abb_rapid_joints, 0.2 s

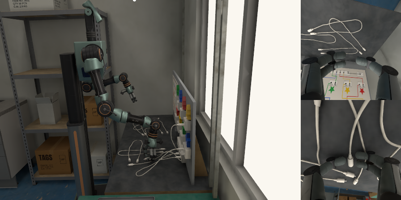R joints 5 9 68 3 -87 66, 366 -336 2, -24 -9 -97, 36 -93 0, 21, tips 0 -20 129, 12 18 129, -12 18 131. L joints -30 13 138 8 -85 -80, 333 262 220, 38 0 -93, 0 100 0, 21, tips 0 20 129, 12 -19 131, -12 -19 131. Torso joints 889. Base. Camera 254 -1572 740, 11 96 -27, 99 -12 -3
T_ROB_R: MoveAbsJ [5.2,9.4,68.2,3.5,-87.2,66.4], vmax, fine, tool0;
T_ROB_R: g_MoveTo 20.8;
T_ROB_R: Set_thumb [0.0,-19.7,129.1];
T_ROB_R: Set_index [11.5,17.9,129.4];
T_ROB_R: Set_middle [-11.5,18.4,130.6];
T_ROB_L: MoveAbsJ [-30.4,13.2,138.3,8.0,-85.1,-80.1], vmax, fine, tool0;
T_ROB_L: g_MoveTo 21.3;
T_ROB_L: Set_thumb [0.0,19.8,129.4];
T_ROB_L: Set_index [11.5,-18.6,130.7];
T_ROB_L: Set_middle [-11.5,-18.6,130.7];
Set_torso [888.7];
Set_base [0.0,0.0,0.0];

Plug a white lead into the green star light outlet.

T_ROB_R: MoveAbsJ [5.2,9.4,67.9,3.6,-87.1,66.4], vmax, fine, tool0;
T_ROB_R: g_MoveTo 11.6;
T_ROB_R: Set_thumb [0.0,-14.8,129.1];
T_ROB_R: Set_index [11.5,13.9,130.4];
T_ROB_R: Set_middle [-11.5,13.4,130.6];
T_ROB_L: MoveAbsJ [-30.3,13.1,138.3,7.9,-85.2,-80.2], vmax, fine, tool0;
T_ROB_L: g_MoveTo 21.5;
T_ROB_L: Set_thumb [0.0,19.8,129.1];
T_ROB_L: Set_index [11.5,-19.3,130.7];
T_ROB_L: Set_middle [-11.5,-19.3,130.7];
Set_base [-0.1,0.1,0.0];
